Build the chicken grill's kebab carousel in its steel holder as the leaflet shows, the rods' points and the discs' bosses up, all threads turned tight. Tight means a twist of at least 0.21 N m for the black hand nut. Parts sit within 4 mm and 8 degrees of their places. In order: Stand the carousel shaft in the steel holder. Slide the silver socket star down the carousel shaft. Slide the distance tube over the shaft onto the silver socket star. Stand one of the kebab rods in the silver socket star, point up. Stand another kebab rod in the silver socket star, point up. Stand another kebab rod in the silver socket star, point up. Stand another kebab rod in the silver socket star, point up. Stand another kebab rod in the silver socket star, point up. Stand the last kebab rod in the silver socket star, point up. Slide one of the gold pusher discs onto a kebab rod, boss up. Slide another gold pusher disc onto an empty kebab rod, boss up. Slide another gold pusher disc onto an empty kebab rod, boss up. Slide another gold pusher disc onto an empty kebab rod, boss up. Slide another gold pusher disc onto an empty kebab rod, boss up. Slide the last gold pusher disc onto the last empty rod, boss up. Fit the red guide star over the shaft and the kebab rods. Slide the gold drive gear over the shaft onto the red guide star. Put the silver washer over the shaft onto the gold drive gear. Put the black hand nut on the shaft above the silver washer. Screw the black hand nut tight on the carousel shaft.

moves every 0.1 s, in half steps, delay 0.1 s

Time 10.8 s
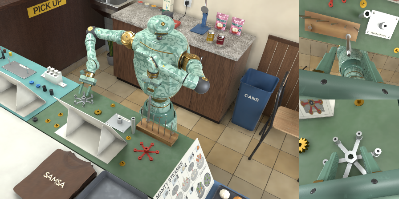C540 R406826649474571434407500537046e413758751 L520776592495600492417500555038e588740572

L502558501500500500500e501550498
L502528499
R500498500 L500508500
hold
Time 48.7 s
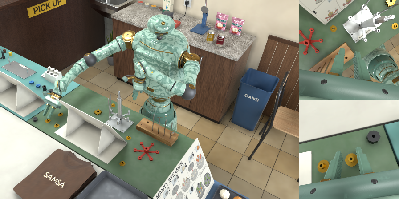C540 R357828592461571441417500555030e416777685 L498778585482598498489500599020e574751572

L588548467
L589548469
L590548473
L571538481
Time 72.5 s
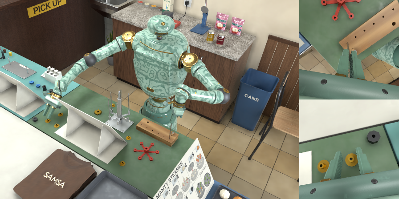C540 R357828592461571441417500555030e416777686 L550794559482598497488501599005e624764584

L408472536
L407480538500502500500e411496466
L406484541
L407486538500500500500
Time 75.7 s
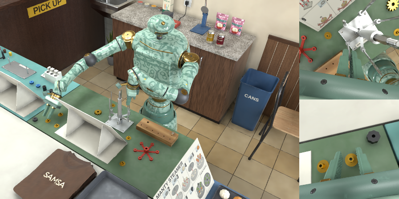C540 R356829592461571441417500555030e417777685 L487789588483598498489500599009e563761575

R502518499 L501446496e495466497
R501506502 L505432475497496505500
R501502502500500500475 L509438447497492511503
L513468419496488516500
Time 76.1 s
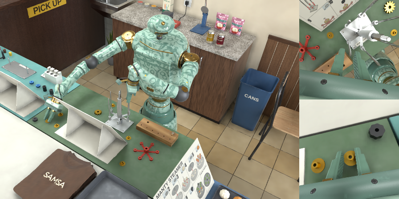C540 R357835592461571441417500555025e419779682 L487780586482598497488500599020e563755575

L516502401495488518500
L515524395493488517500
L511534397493488517503e522564504
L508544402493488517500e515568508
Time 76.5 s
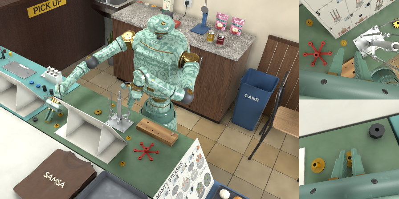C540 R357835592461571441417500555011e419779682 L490778566470595493479501598023e570760574

L507552404494488516500e512564513
L504556409494488516500
L501564412492488515503
L496570418492488515500
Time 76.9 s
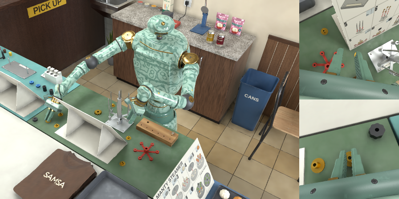C540 R357835592461571441417500555011e419780682 L490788545460591487471501596026e572772576

L494574423494488514500
L491580428494490514500
L489584434494490514500
L486590439493490512500
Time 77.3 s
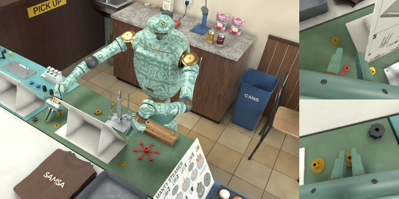C540 R357835592461571441417500555011e419780682 L489803529452586481464500593029e571780579

L483592449493490512500
L479594456493490512500
L477592465493492512500
L485556479
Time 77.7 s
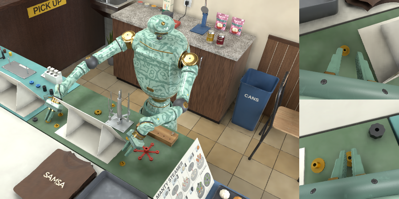C540 R357835592461571441417500555011e419780682 L485823517446581475457499590029e565785582

L494520493
R501498502 L498500501498498501500
hold
hold
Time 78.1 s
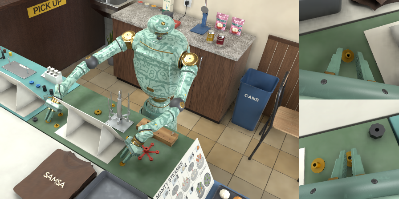C540 R357835592461571441417500555011e419780682 L483830514444578473456500590029e561786584

hold
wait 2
L498498501
R499498502
hold
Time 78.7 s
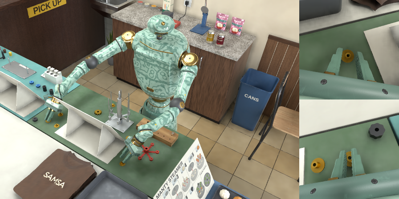C540 R357835592461571441417500555011e419780682 L483830514444578472455500589029e561786584

hold
hold
R515462508500488500500
R534424517500478500500e455474574
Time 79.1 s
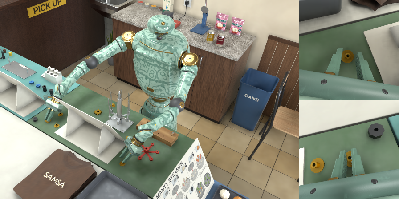C540 R357835592462571441416500555011e419780682 L482830514444578472455500589029e561786584

R553408524500472500500e452466585
R567414522499470498500e464468575
R579422518499470498500e475472564
R584428515499472498500e482472551
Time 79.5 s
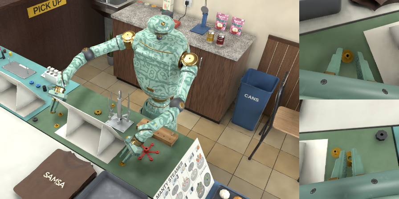C540 R368817596473570434407499538011e410774698 L482830514444578472455500589029e561786584

R588430515499472498500
R590434515501472498500
R593438512501474498500
R597440511502474499500
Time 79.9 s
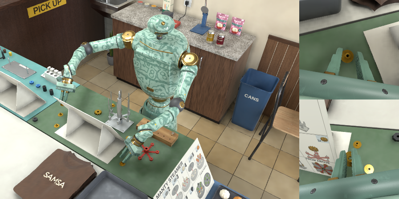C540 R387803599486570430402500519011e407768708 L482830514444578472455500590029e561785584

R599442510500476500500
R599444510499476498500
R598446508499478498500
R598448508500478500500
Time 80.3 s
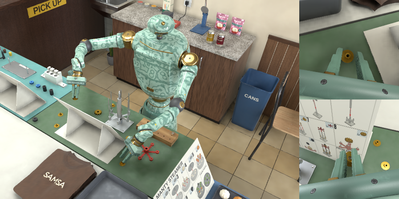C540 R407791601498570429400500502011e406764712 L482830514444578472455500590029e561785584

R600450508500478500500
R603452509501480498500
R604454506501482498500
R606458506500482500500
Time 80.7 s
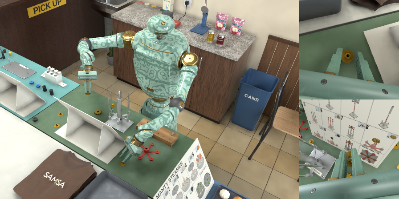C540 R428781603508571430401500488011e406761710 L482830514444578472455500589029e561785584

R608462505500482500500
R607468503500484500500
R607480501500484500500
R602490499500486500500
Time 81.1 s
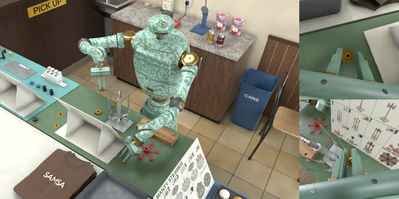C540 R450774603516571431403499477011e406758702 L482830514444578472455500589029e561785584

R563496500
R523498501
R503498503499498498500
hold
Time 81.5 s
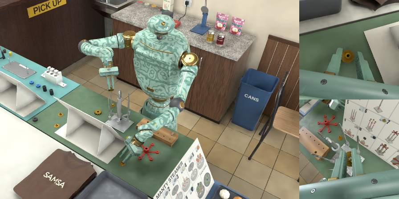C540 R461774603520571432404500472011e408757695 L482830514444578472455500589029e561785584

R500500500
R500502500
R498512501502500501500
R499524502507500502500
